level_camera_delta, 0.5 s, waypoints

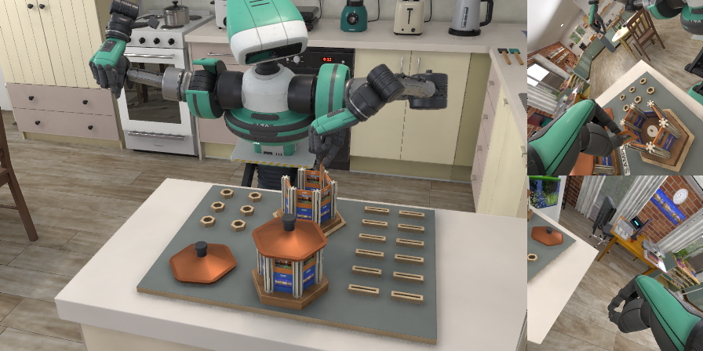R -403 431 1300, 0 100 0, -38 0 -92, 0, tips 13 41 123, 19 51 125, 6 44 68, -10 41 60, -21 40 55. L 117 517 1037, -13 99 -8, 97 11 -20, 0, tips 15 -39 124, 16 -52 126, 7 -45 65, -10 -41 59, -22 -41 53. Base. Camera 718, -1 47 88, 100 3 0

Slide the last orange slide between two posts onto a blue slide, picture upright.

R500500500t501502499i500498499m500500500r500500500l500500500 L444500574497559502500t500493498i501506498m500500500r501500501l501500500 B500500500
